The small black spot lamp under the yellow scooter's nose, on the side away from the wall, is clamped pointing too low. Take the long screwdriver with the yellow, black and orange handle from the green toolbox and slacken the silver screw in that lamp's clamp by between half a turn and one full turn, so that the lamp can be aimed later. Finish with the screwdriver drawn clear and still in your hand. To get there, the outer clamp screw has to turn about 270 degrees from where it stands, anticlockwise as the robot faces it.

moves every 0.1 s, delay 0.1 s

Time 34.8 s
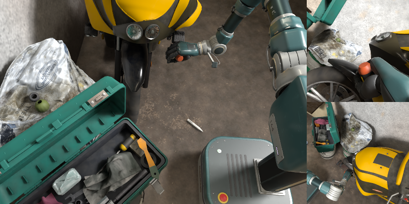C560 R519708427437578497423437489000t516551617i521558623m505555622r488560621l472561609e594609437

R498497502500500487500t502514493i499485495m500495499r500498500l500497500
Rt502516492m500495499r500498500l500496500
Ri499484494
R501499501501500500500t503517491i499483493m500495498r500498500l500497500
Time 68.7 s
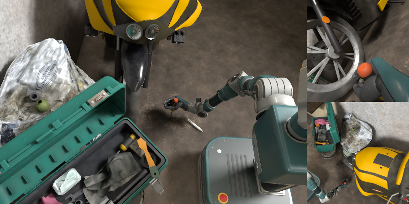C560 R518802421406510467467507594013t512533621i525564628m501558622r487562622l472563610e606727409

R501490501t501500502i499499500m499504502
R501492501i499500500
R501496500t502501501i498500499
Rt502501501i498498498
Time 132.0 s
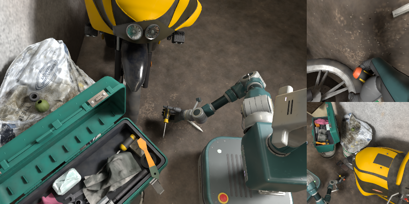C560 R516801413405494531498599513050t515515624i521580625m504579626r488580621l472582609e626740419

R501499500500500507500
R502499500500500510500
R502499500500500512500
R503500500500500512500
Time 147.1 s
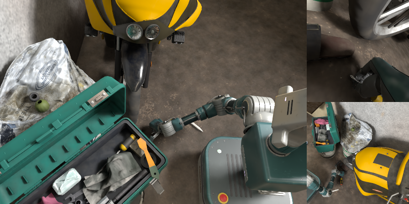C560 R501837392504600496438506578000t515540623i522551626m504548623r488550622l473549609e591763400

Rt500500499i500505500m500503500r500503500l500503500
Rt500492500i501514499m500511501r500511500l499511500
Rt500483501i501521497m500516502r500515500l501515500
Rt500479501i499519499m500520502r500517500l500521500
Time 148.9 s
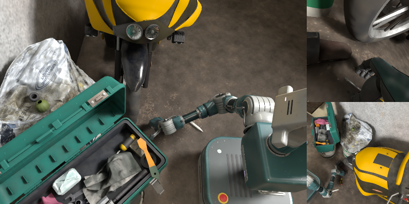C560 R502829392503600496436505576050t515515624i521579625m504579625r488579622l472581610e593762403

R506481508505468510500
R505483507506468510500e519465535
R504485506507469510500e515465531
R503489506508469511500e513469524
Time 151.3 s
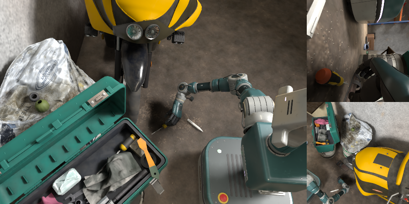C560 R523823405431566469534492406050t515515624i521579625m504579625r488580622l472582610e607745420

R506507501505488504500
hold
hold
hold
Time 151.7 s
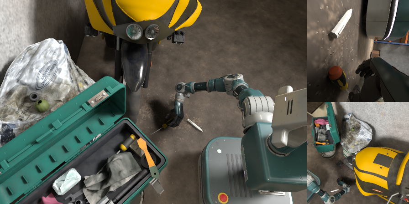C560 R525825405433564462549500413050t515515624i521579625m504579625r488580622l472582610e604745420

R498503501500497500500
R495507502500494500500
R493511502500492500500
R494513502500493499500
R496515501
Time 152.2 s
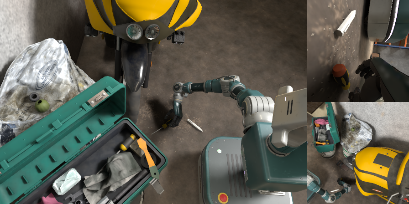C560 R523828406436564457556500417050t515515624i521579625m504579625r488580622l472582610e596749418

R499515500
R500513499501500500500
R500510500
R500507500
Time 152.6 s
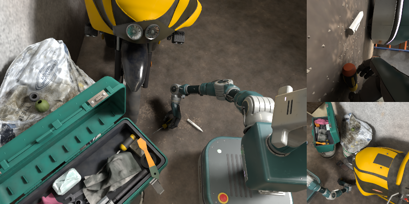C560 R523834406438564456558500418050t515515624i521579625m504579625r488580622l472582610e591751415

R500504500
hold
hold
hold
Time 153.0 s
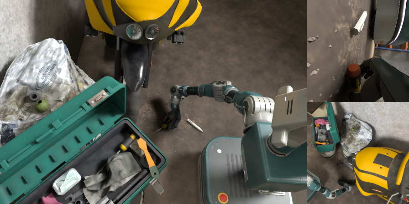C560 R523836406438565456558500418050t515515624i521579625m504579625r488580622l472582610e590752414

Rt500506500i500495500m500495500r500495500l500497500
hold
Ri500495500m500495500r500495500l500496500
Rt500504500i500495500m500495500r500495500l501496500
Ri500495500m500495500r500495500
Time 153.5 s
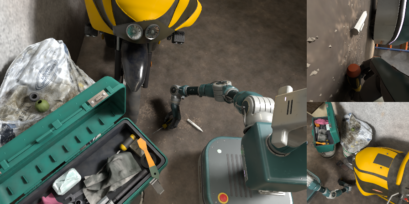C560 R523836406438565456558500418037t515521624i521573625m504573625r488573622l472577610e590752414

Rt500503500i500495500m500495500r500495500l500496500
Rt500504500i500495500m500495500r500495500
Rt500504500i500495500m500496500r500495500l500496500
Rt500501500i500498500m500495500r500495500l500496500
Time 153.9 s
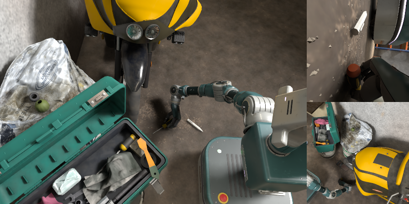C560 R523836406438565456558500418029t515524624i521568625m504567625r488567622l472573610e590752414

Rt500499500i500501500m500495500r500495500l500495500
Rm500495500r500495500l500495500
Rt501507499i500496499m500499500l500493500
Rt502517496i499491498m500499499
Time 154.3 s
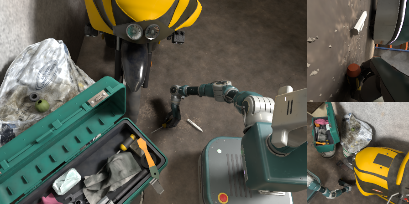C560 R523836406438565456558500418027t515523624i521567625m504562625r488560622l472566610e590752414

Rt502519495i499490497m501498498
Rt502519494i499489497m501495497
Rt502521493i500486496m500494497
Rt502522493i500485496m500493498
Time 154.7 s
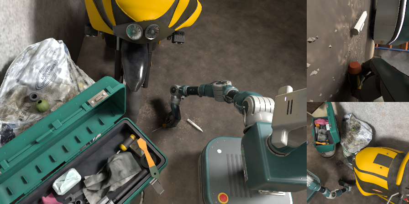C560 R523836406438565456558500418023t515528623i521567625m504563625r488560622l472562610e590752414

hold
hold
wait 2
R500497500
R500493500
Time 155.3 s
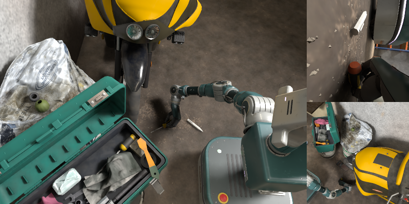C560 R523836406438565456558500418022t515528623i522567626m504563625r488560622l472562610e590752414

R500485500
R500479500500501499500
R503477499498505493500
R506480498496510485500t503524492i498482494m501493497
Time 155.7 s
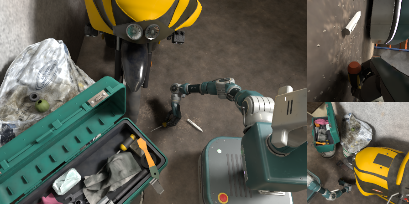C560 R523830406438565457557499418022t515528623i522567626m504563625r488560622l472562610e594749417

R506482498495514481500t504528490i498480493m501492496
R504482497494515480500t504531488i498479493m500491496
R501482498495516481500i499478492
R499482498495516481500
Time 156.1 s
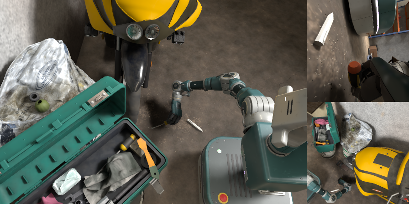C560 R525823405449578463537481409021t515529624i521567626m504563625r488560622l472562610e599744422

R498481498495516481500e506491506
R497481498495516481500
R498481497495516481500
R498481498495516481500
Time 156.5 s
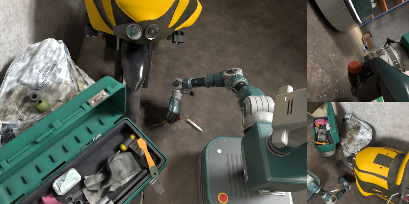C560 R525816405465588468505468405021t515529624i521567626m503563625r488560622l472562610e603738426

R498481498495516481500
R498482498495516481500
R499482498495516481500
R500484497494516481500
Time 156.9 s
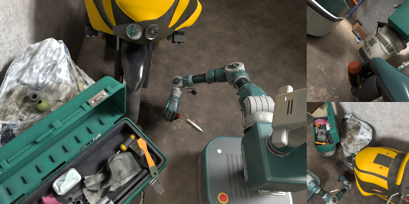C560 R525809404483593468475464410021t515529624i521567626m503563625r488560622l472562610e604732429

R499485498495516481500
R499486498495516481500
R499487498495517480500
R500489497494517480500
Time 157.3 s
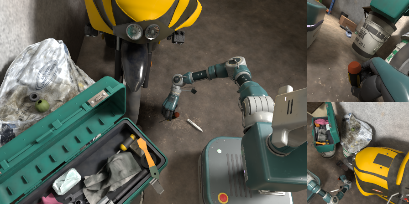C560 R525804403501593463446469421021t515529624i521567626m503563625r488560622l472562610e604725433

R500492497495517480500
R500495498495517481500
R501502497495517480500
R501507498495516481500
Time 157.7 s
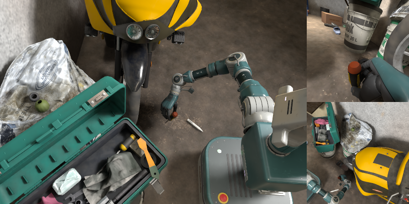C560 R526802402514589456425481436021t515529624i521567626m503563625r488560622l472562610e603721434

R501506498496511488500
hold
hold
R500499500501500500500
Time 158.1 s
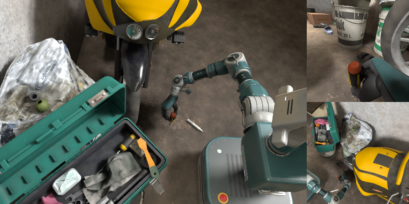C560 R526804401521584450416490447021t515529624i521567626m503563625r488560622l472562610e602721434

hold
hold
hold
R500500500
R501503500
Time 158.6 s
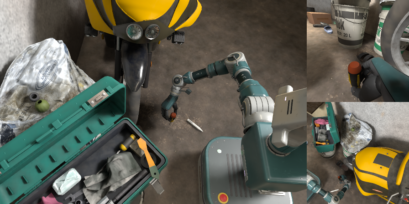C560 R526804401521584451416490447021t515529624i521567626m503563625r488560622l472562610e602721434

R501505500
R500506500
R500505500
R500504499
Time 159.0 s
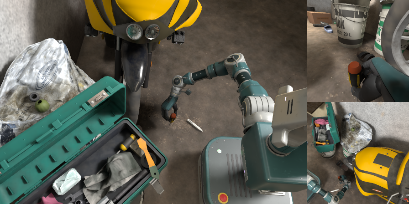C560 R526806401521584451416490447021t515529624i521567626m503563625r488560622l472562610e602723433

R500502499
R499502500
R500502500
R500503500t503529488i499477491
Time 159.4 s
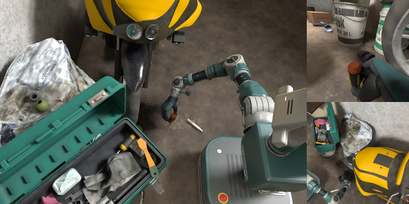C560 R526807401521584451416490447021t515529624i521567626m503563625r488560622l472562610e601725433

R500503500
R500503500
R501503500
R501503500
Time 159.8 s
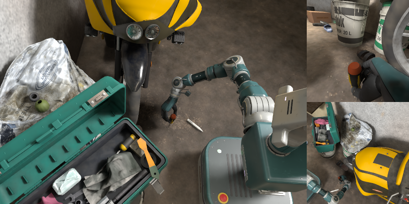C560 R526809401521584451416490447021t514529623i522567625m503563625r488560622l472562610e601726432

R500499500
hold
hold
Rt506529488
hold
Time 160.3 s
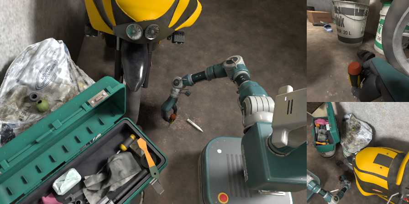C560 R526809401521584451416490447021t514529623i523567625m503563625r488560622l472562610e601726432

hold
hold
R501500499
R501502499
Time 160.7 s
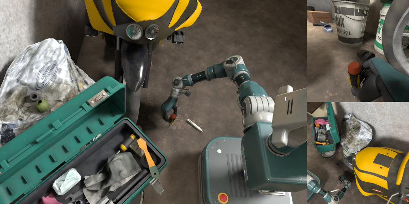C560 R526809401521584451416490447021t514529623i523567625m503563625r488560622l472562610e601726432

R500503500
R500503500
hold
R501502500
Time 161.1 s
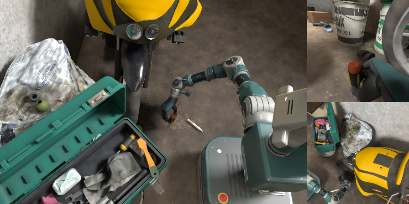C560 R526809401521584451416490447021t516530623i523568625m503563624r488560622l472562610e601726432

R500502502501498499500t503528489i497476491m501491497
R498502504502496499500
R495502506503494499500
R495502507504493499500
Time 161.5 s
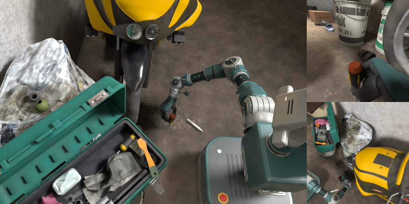C560 R525809402524585453418491443021t516530623i520568625m504562625r488560622l472562610e599727432

R494502508503493500500
R494502507503493501500
R495502506504493502500t500528489
R497501504506493503500
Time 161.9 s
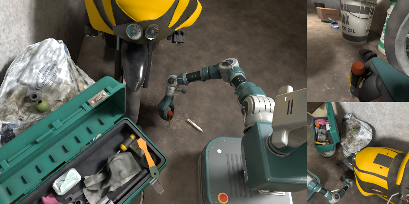C560 R523809405527587458423493436020t519530623i519566625m504562625r488560622l472562610e595729431

R499501502507493505500
R500501500509492507500t498528489i501479492m501491496
R502501499510492508500
R502501498510493508500
